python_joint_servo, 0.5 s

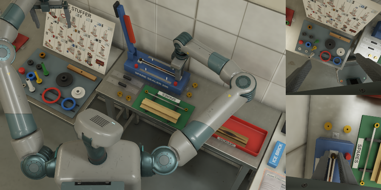R joints 111 53 -108 101 -78 86 -14, 601 -341 900, 0 0 -100, -87 50 0, 26. L joints 135 20 -125 56 -47 102 -153, 681 230 1192, 0 0 -100, 0 -100 0, 128. Torso joints 571. Base. Camera -488 -181 2447, 53 1 -85, 0 -100 -2
right.servo_j([1.935, 0.920, -1.892, 1.767, -1.366, 1.495, -0.244])
right.gripper.move(0.026)
left.servo_j([2.355, 0.341, -2.182, 0.969, -0.821, 1.773, -2.668])
left.gripper.move(0.128)
torso.move(0.571)
base.move(0.000, 0.000, 0.000)

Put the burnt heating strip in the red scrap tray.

right.servo_j([1.935, 0.920, -1.892, 1.768, -1.365, 1.496, -0.243])
right.gripper.move(0.000)
